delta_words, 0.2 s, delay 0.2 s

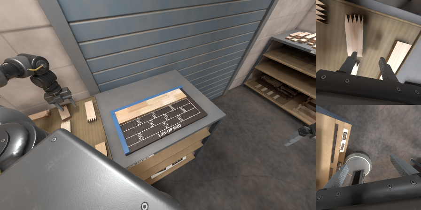R 509 415 162, 0 100 0, 88 0 -48, 110. L -539 568 487, 1 100 0, 87 -1 49, 58. Base. Head 29 49. Camera 646, 0 75 66, 100 0 0

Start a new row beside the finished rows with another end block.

R right 0 L left 57 down 1 away 2 ccw 9 tipleft 1 B500500500
